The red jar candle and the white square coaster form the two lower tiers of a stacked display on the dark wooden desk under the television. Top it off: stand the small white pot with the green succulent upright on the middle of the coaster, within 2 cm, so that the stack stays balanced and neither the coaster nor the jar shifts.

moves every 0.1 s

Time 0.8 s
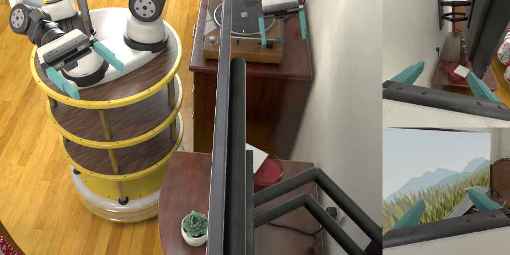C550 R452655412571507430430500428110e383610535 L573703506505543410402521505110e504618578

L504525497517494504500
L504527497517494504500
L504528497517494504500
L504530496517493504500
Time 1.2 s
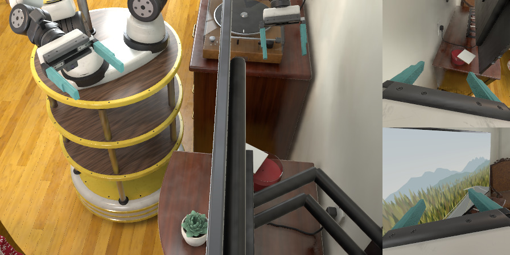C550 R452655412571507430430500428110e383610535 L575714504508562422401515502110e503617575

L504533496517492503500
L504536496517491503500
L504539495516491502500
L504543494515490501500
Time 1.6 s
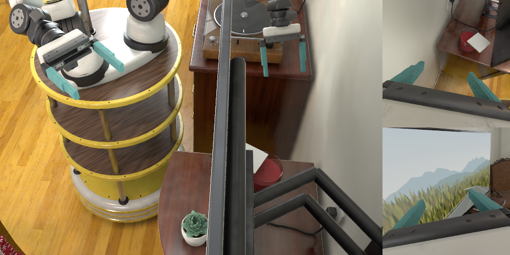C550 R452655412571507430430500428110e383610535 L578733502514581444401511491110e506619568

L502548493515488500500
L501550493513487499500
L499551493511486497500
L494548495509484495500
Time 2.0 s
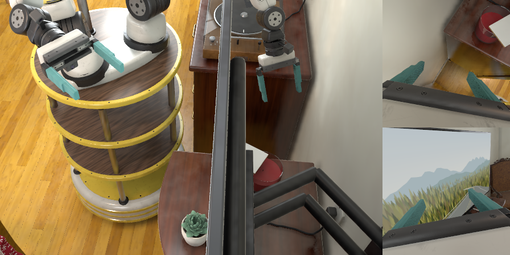C550 R452655412571507430430500428110e383610535 L578752499523589461404515476110e513624554

L489542497507483493500
L482533500505483493500
L475523503503483493500
L468512505502483494500e496503485
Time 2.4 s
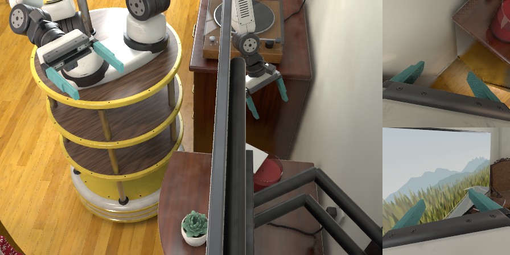C550 R452655412571507430430500428110e383610535 L569768498542588478417527451110e517629546

L461504507501483495500
L454497507501483496500
L449491506500484498500
L447488501499486500500
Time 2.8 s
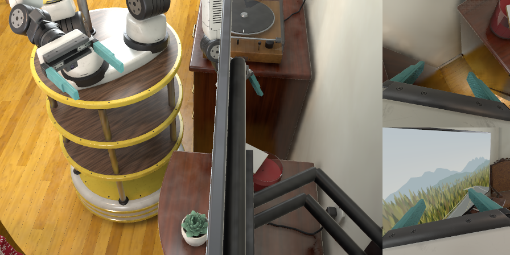C550 R452655412571507430430500428110e383610535 L549766500550586489433531433110e509626539

L446487495499489501500
L447489488499492501500
L449490481498495502500
L452492473497498503500
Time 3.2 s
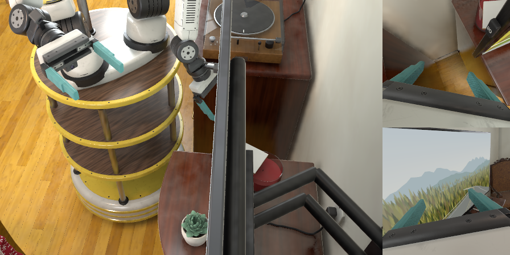C550 R452655412571507430430500428110e383610535 L526761493549587492440527425110e497622535

L456494466497500503500
L462496460497501503500
L467497455496502504500
L473498451496503504500
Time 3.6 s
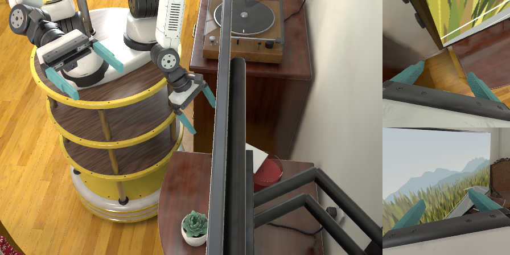C550 R452655412571507430430500428110e383610535 L512760478545588488438522425110e491623528

L478498448496504504500
L482498447496505504500
L485498446495505503500
L488498445495505502500
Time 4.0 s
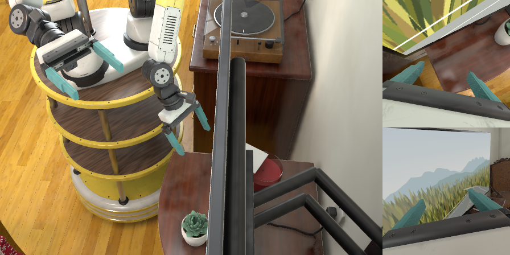C550 R452655412571507430430500428110e383610535 L503759451539590479432513428110e491629519

L491498445495505502500
L493497445494505502500
L494497444494505501500
L495497444494505500500
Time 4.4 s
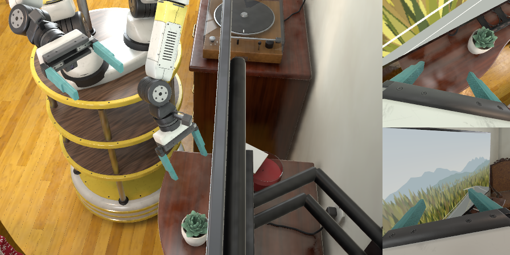C550 R452655412571507430430500428110e383610535 L500758426535589470426507433110e492636510

L496497444494505500500
L496496446494505500500
L497496450494505500500
L498497459494504500500
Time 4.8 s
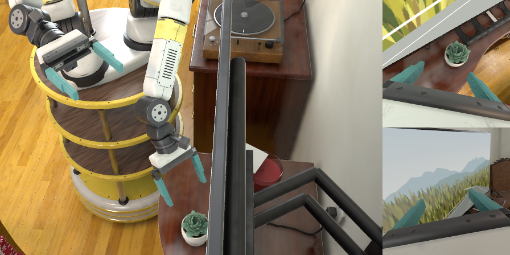C550 R452655411571507430430500428110e383610535 L498757403533586462422502437110e492646500

L499497469495503499500
L500498481497502499500
hold
L500499500499501500500
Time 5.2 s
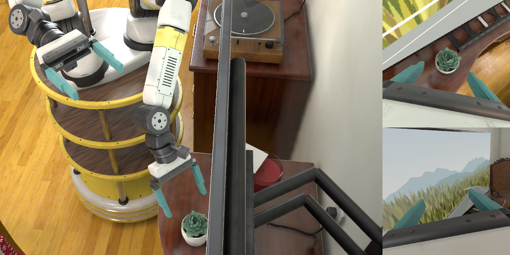C550 R452655411571507430430500428110e383610535 L498757396533585458421501439110e491651496

hold
L501499502
L501499502
hold
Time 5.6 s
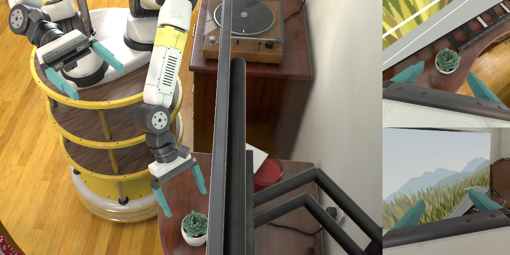C550 R452655411571507430430500428110e383610535 L498757396532585458420500440110e491651497

L501498503
hold
hold
hold
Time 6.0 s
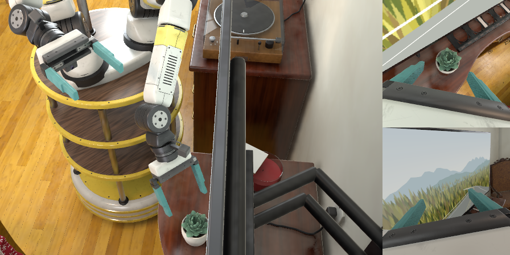C550 R452655411571507430430500428110e383610535 L498757396532585458420500440110e491650497

L501507496
L504517490500500501500
L508526486
L511530485
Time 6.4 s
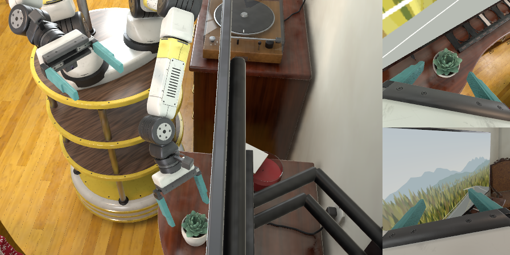C550 R452655411571507430430500428110e383610535 L501766391532585458420500440110e492657493

L512531485
L511528486
L510524489
L508519491
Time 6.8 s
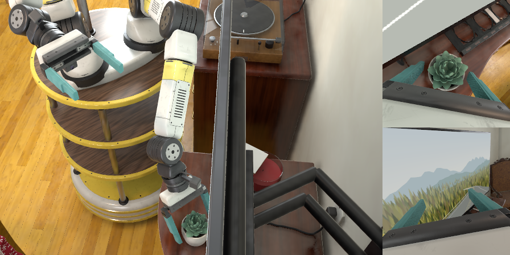C550 R452655411571507430430500428110e383610535 L506778385532585458420500440110e494669487

L506514494
L504509496
L502505498
hold
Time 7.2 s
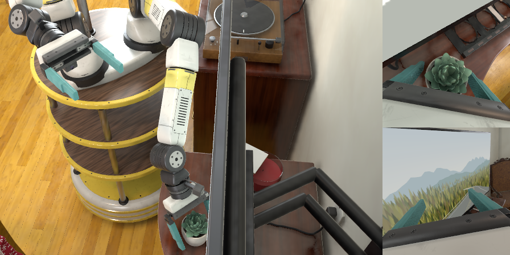C550 R452655411571507430430500428110e383610535 L507782383532585458420500440110e494675485

hold
L499498502500501500468
hold
hold
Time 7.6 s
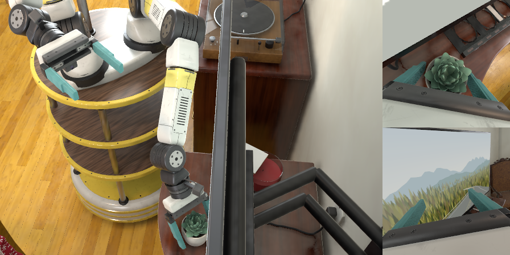C550 R452655411571507430430500428110e383610535 L507781383531585458420500440102e494674485

hold
L500499501
hold
L500499501499500500496
hold
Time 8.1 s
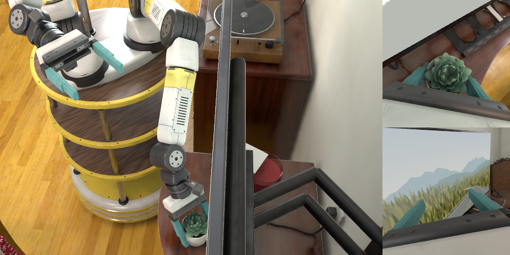C550 R452655411571507430430500428110e383610535 L507781383532585457420500440082e494674485

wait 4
L499499500
hold
L499499500500500500500
hold
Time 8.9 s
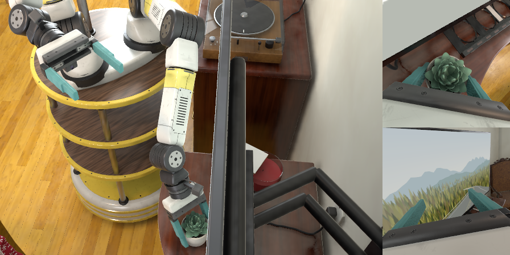C550 R452655411571507430430500428110e383610535 L507781383532585457420500440082e494675485

hold
L501491501
L500481502500501500500
L495470505500502500500
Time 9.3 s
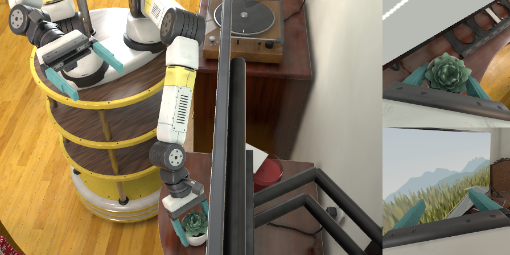C550 R452655411571507430430500428110e383610535 L507778383531585457419500441082e494672486

L489463512500503500500
L485461523500506500500
L483465534500509500500
L485477544500511500500
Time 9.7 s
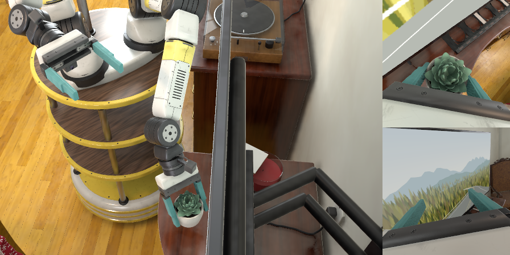C550 R452655411572507430430500428110e383610535 L500763392528585454414500448082e495656495

L488489551500513500500
L492498555500515500500
L496502556501515500500
L499504553501515501500e516481529
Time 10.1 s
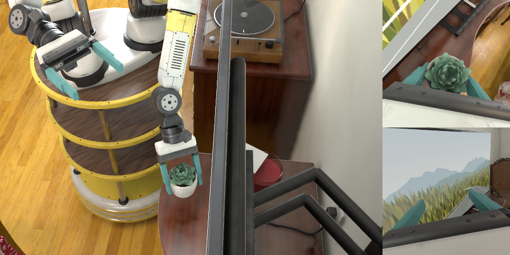C550 R452655411572507431430500428110e383610535 L496761414518584449405500468082e497640509

L501504551501515501500e523487529
L502505551500515501500
L503505553500515500500
L504506555500516500500
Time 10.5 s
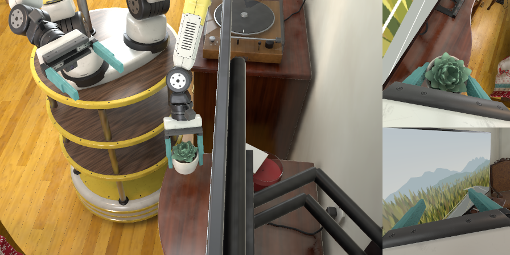C550 R452655412572507431430500428110e383610535 L497763433507584447401500487082e510636523

L504505555500516500500
L504505555501516501500
L505505555501515501500
L508505555500515500500
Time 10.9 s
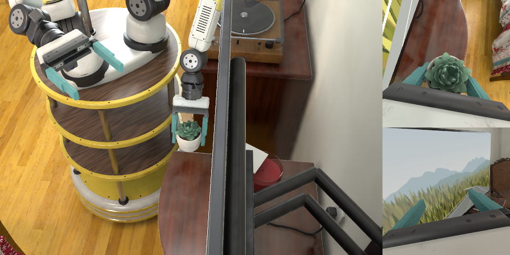C550 R452655412572507431430500428110e383610535 L499765459493585447401500513082e523636542

L511504554500514500500
L517503552500512501500
L524502549500511500500
L532500543500509500500
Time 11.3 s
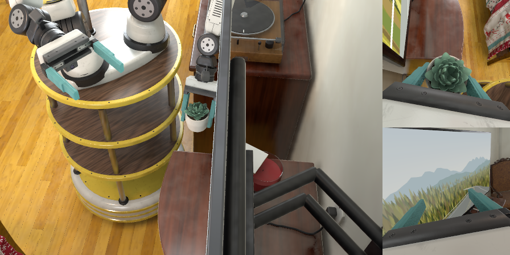C550 R452655412572507431430500428110e383610535 L506767482483585449405500532082e531637565

L538496536500506500500
L545491526
L549487514
L549483499
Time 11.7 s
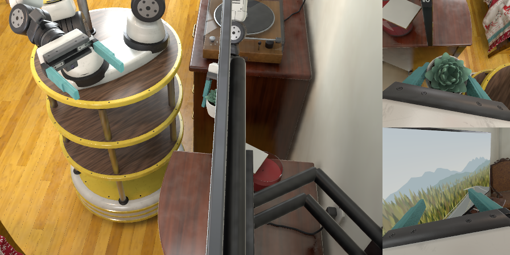C550 R452655412572507430430500428110e383610535 L525764493480584450407500538082e530636579

L547481486500498500500
L541480473500497500500e501500482
L535481464500496499500e503502476
L526482457500496499500e503503470
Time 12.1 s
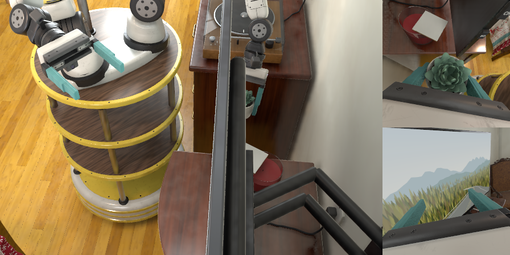C550 R452655412571507430430500428110e383610535 L542757485481585450406499535082e530635572

L518484452500497499500
L510489448500497499500
L504493447499496500500
L499498451499497500500
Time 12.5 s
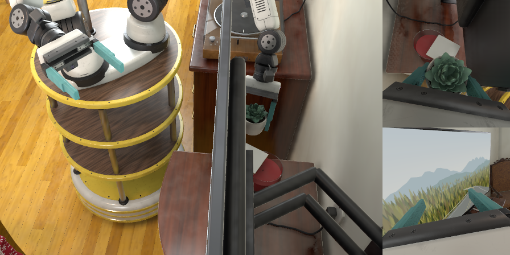C550 R452655412571507430430500428110e383610535 L550752461484585449405499530082e530638556

L497502457500497499500
L496504463
L495504470499498499500
L496504478499498500500
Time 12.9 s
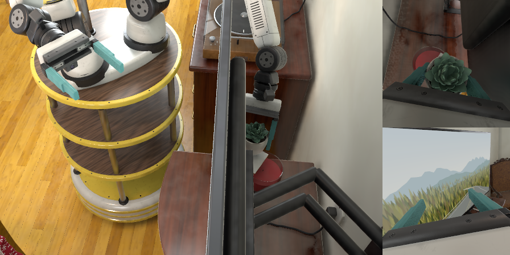C550 R452655412571507430430500428110e383610535 L548754444486585449404500527082e530642543

L498503485
L498501493
L499499498
hold
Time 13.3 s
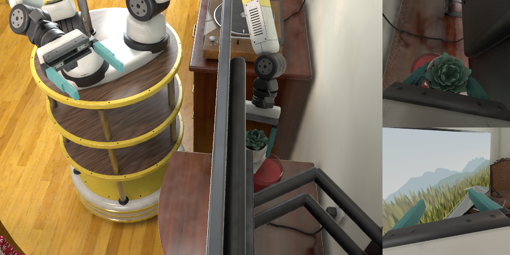C550 R452655412571507430430500428110e383610535 L548755439486585448403500526082e530644539

hold
L499502501
L499505501
L499506501
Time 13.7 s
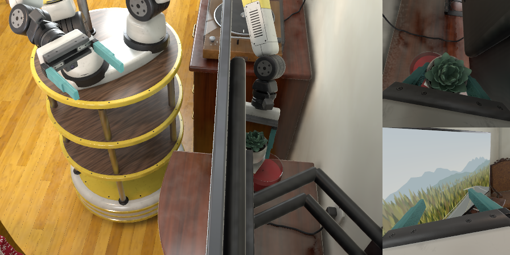C550 R452655412571507430430500428110e383610535 L548757439486585448403500526082e530644539

L499506501
L499505501
L500503501
L500502501
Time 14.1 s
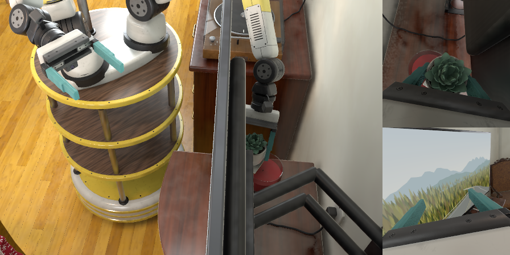C550 R452655412571507430430500428110e383610535 L548760439486585448403500526082e531646538

L499501501
L499500501
hold
hold
L499500501501500500522
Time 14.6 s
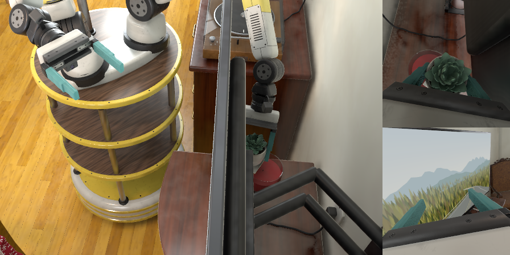C550 R452655412571507430430500428110e383610535 L548760439486585448403500526082e531646538

hold
hold
hold
hold
hold
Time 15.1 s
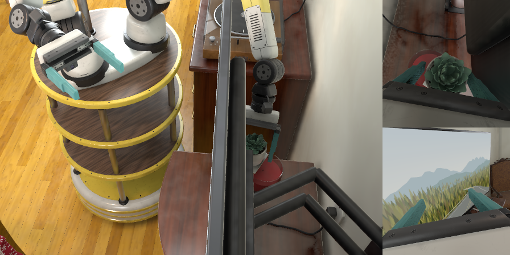C550 R452655412571507430430500428110e383610535 L548760439486585449403500526104e531646537

L500495504
L502486509
L504474516e497486519
L505464522e493480526
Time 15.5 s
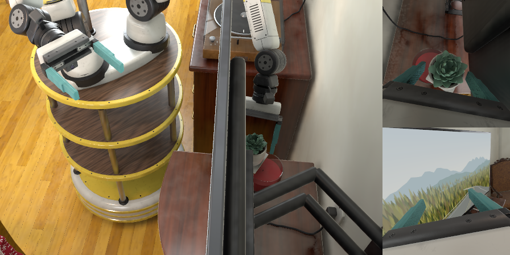C550 R452655412572507430430500428110e383610535 L549754443486585449403500526104e530642542

L507458526499500500506e487476527
L507454527e484476527
L507456527e484479525
L507461524e485483521
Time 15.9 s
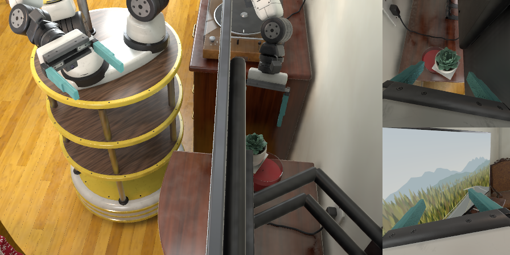C550 R452655412571507430430500428110e383610535 L552734456487585448403500525110e523631554

L506468519e488487515
L505475515e491491511
L503483510e495495506
hold
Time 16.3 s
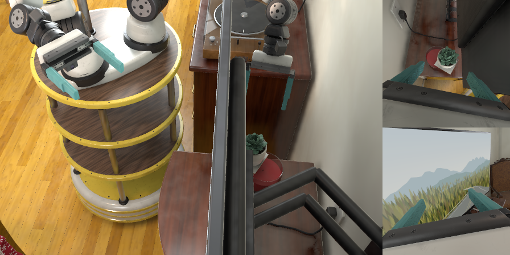C550 R452655412571507430430500428110e383610535 L554724461486585448403500526110e518626560

hold
hold
hold
hold
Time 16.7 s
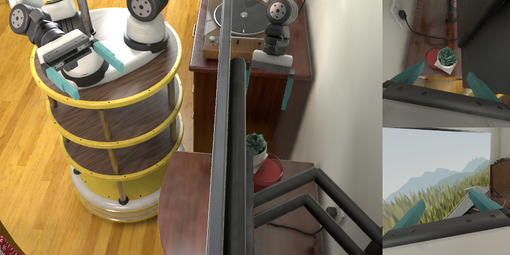C550 R452655412571507430430500428110e383610535 L554724461486585448403500526110e518626560

L499499501
hold
hold
hold
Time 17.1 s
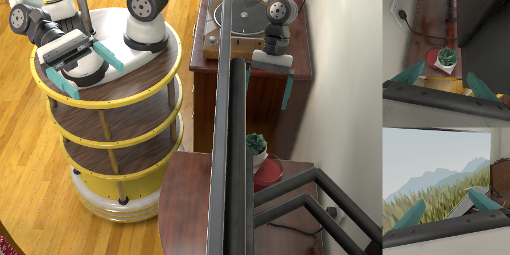C550 R452655412571507430430500428110e383610535 L554724461486585448403500526110e518626560

done
